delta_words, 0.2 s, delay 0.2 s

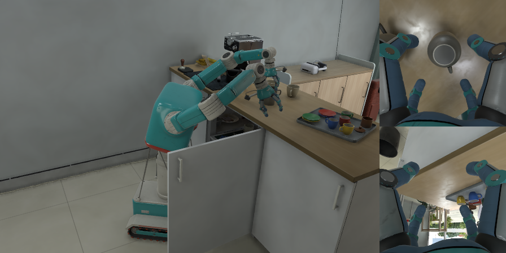R 421 610 1496, 49 87 -6, 70 -35 62, 84, tips 0 -49 123, 49 0 123, 0 49 123, -49 0 123. L 524 658 1975, 17 98 -4, 41 -11 -90, 87, tips 0 51 123, 50 0 123, 0 -50 123, -50 0 123. Base. Camera 1618, 1 43 90, 100 -3 0

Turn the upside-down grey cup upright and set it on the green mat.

R right 0 open 1t500500500i500500500m500500500r500500500 L right 2 down 32 near 2 tipaway 1 tipleft 6 open 2t500501500i500500500m500500500r500500500 B500500500
